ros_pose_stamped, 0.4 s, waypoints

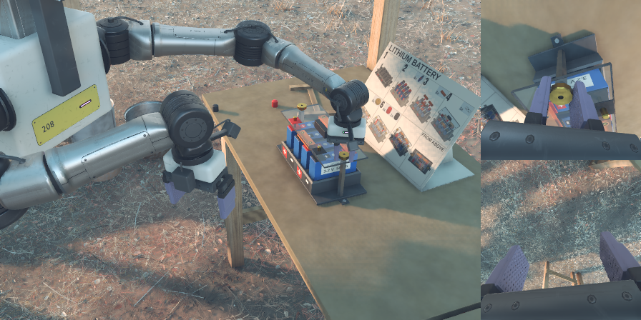R 597 -155 1218, 5 6 -100, 100 6 5, 94. L 656 401 997, 1 0 -100, -94 -34 -1, 27. Base. Camera 1062 -749 1843, -44 68 -58, 85 52 -3
right_pose: {position: {x: 0.5970, y: -0.1545, z: 1.2182}, orientation: {x: -0.685, y: -0.728, z: -0.038, w: 0.002}}
right_gripper: {position: 0.0940}
left_pose: {position: {x: 0.6559, y: 0.4010, z: 0.9969}, orientation: {x: -0.818, y: 0.575, z: -0.004, w: 0.002}}
left_gripper: {position: 0.0271}
base: {forward: 0.0000, left: 0.0000, turn_left: 0.000}

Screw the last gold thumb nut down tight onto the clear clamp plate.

right_pose: {position: {x: 0.5971, y: -0.1545, z: 1.2182}, orientation: {x: -0.685, y: -0.728, z: -0.038, w: 0.002}}
left_pose: {position: {x: 0.6557, y: 0.4010, z: 0.9972}, orientation: {x: -0.806, y: 0.591, z: -0.002, w: 0.005}}
left_gripper: {position: 0.0402}
base: {forward: -0.0002, left: 0.0001, turn_left: 0.000}
